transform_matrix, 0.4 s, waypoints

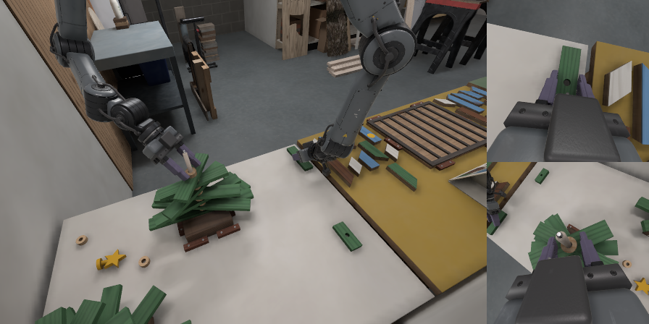R 260 33 253, 9 69 -72, 99 -14 0, 46. L -124 314 23, -53 -45 -72, -65 76 1, 39. Base. Camera 610 333 696, -66 -26 -70, -31 95 -6
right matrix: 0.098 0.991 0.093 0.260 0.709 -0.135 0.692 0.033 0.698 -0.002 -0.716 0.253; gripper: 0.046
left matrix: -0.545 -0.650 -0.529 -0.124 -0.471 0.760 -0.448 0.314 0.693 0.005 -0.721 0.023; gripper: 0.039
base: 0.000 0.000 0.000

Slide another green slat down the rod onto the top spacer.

right matrix: 0.230 0.950 0.211 0.267 0.700 -0.312 0.642 -0.078 0.676 0.000 -0.737 0.294
left matrix: -0.446 -0.785 -0.430 -0.088 -0.565 0.620 -0.545 0.274 0.694 0.000 -0.720 0.115; gripper: 0.029
